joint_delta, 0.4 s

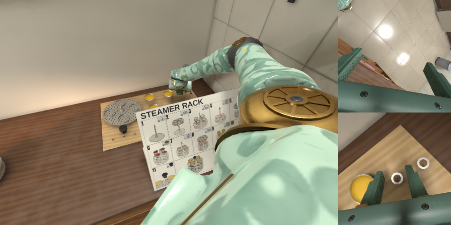R joints 80 70 -116 73 -147 54 85, 451 -669 66, 27 -56 -78, -89 -45 1, 38. L joints 135 24 -127 114 159 -113 108, 350 208 328, -19 48 -86, 4 88 48, 110. Torso joints 419. Base. Head -53 46. Camera 89 -65 608, 42 -56 -72, -80 -60 0

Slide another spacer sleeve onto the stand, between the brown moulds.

R447463508447506460542500 B500500500
